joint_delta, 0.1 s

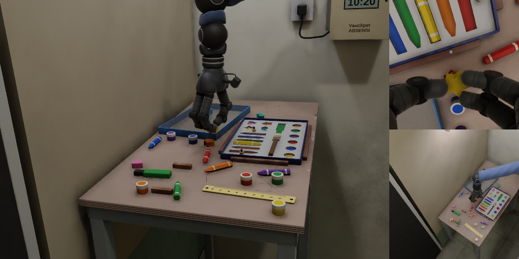R joints 81 55 -104 92 -66 -7 58, 756 -454 59, 3 1 -100, 38 93 2, 14, tips 0 -19 159, 15 18 160, -15 18 160. Torso joints 893. Base. Camera 464 622 437, 29 -90 -32, -96 -29 -5

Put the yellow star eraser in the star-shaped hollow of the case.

R506546485510514511454486t500505498i500497499m500497499 B500500500
